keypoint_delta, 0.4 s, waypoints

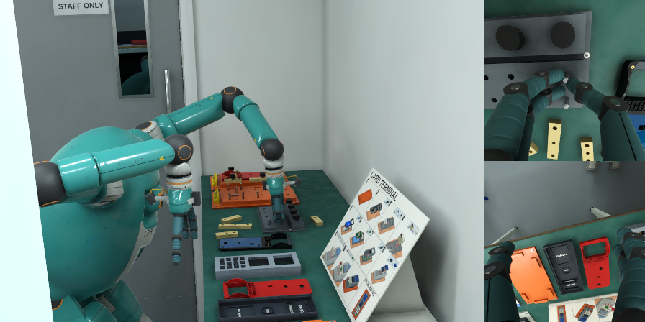R -157 549 1334, 0 100 1, 12 -1 99, 126, tips 0 -75 146, 12 74 147, -12 74 147. L 98 681 1862, 8 100 5, -3 5 -100, 1, tips 0 11 146, 12 -9 147, -12 -5 146. Base. Camera 720, -1 25 97, 100 4 0

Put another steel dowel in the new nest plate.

R500499502500498496500502496 L500492500500500504500500496t500491496i500507497m500503497 B500500500
